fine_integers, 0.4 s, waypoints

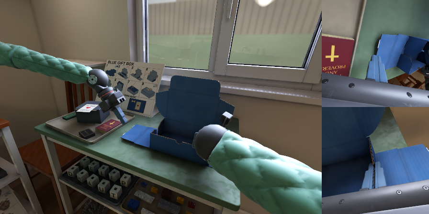R 787 -327 796, 81 14 -57, 15 -99 -3, 3. L 737 45 809, 9 -57 -82, 12 -81 57, 0. Base. Camera 306 -401 1121, 80 48 -37, 52 -85 2
78707,-32718,79594,-26961,-1753,-14003,253,73674,4469,80940,25256,1883,657,0,0,0,0

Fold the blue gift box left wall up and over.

78796,-33120,79714,-26349,-1079,-13529,31,73918,3628,79473,25261,1880,669,24,4,-1,-3
